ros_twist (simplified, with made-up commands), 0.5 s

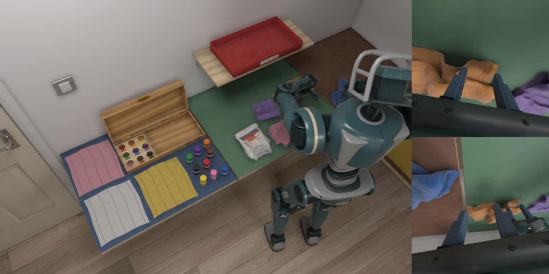R 454 -206 144, 41 30 -86, -60 80 0, 44. L 541 -2 38, 21 12 -97, -49 87 0, 44. Base. Camera -598 735 1570, 53 -10 -84, -17 -99 2

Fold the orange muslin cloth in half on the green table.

right_twist: {linear: {x: 0.000, y: 0.000, z: 0.000}, angular: {x: 0.00, y: 0.00, z: 0.00}}
right_gripper: {position: 0.044}
left_twist: {linear: {x: 0.003, y: 0.000, z: -0.023}, angular: {x: 0.00, y: 0.00, z: 0.00}}
left_gripper: {position: 0.044}
cmd_vel: {linear: {x: 0.000, y: 0.000}, angular: {z: 0.000}}
